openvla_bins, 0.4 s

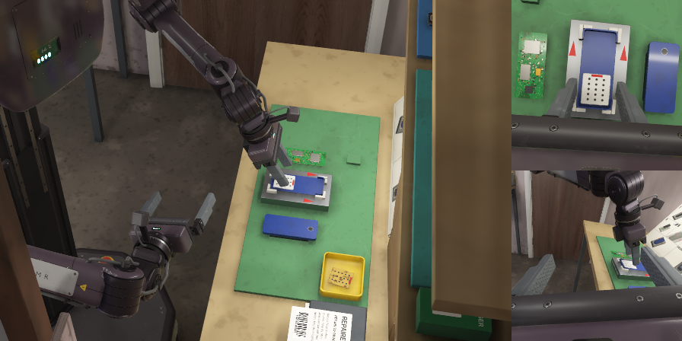R -142 57 1560, 32 -64 70, 91 1 -41, 110. L 63 2 1757, 44 65 62, -14 73 -67, 49. Base. Camera 1369, 3 -67 -74

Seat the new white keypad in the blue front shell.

128 128 128 128 128 128 255 130 138 138 128 128 128 114 128 128 128
